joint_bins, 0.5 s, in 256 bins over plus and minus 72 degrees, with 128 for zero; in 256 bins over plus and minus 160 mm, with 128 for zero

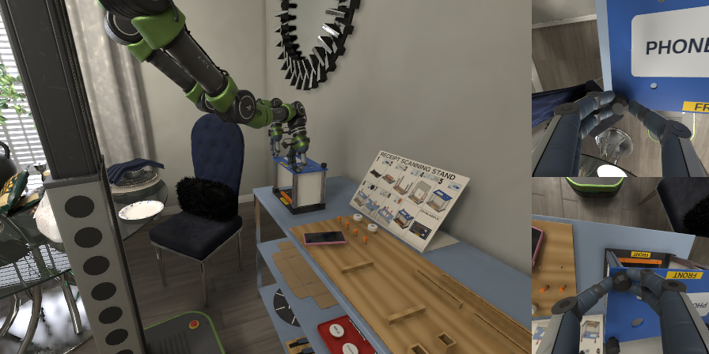R joints -24 41 48 -27 -98 -69, 650 2 230, 0 20 -98, -3 98 20, 16, tips 0 -16 145, 12 16 147, -12 17 146. L joints 5 41 48 26 -98 69, 693 248 230, 7 19 -98, -29 -94 -20, 16, tips 0 17 144, 12 -16 146, -12 -16 146. Torso joints 831. Base. Camera 21 -887 582, 45 83 -34, 88 -48 -2

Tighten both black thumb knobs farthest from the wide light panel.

131 135 115 173 113 233 2 128 128 128 128 128 128 128 128 128 125 134 116 83 113 23 2 128 128 128 128 128 128 128 128 128 128 128 128 128
